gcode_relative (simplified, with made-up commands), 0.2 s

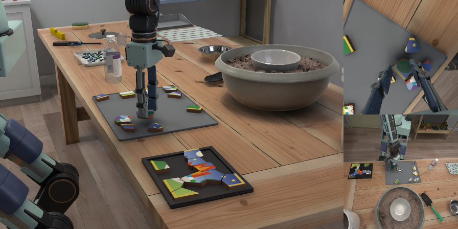R 419 55 52, 0 1 -100, -51 -86 -1, 45. Base. Camera 359 -1178 510, 9 93 -37, 99 -11 -3

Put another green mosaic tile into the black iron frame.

G91 G1 X5.6 Y-21.2 Z7.9 A0.0 B-0.1 C-9.0 S37.6
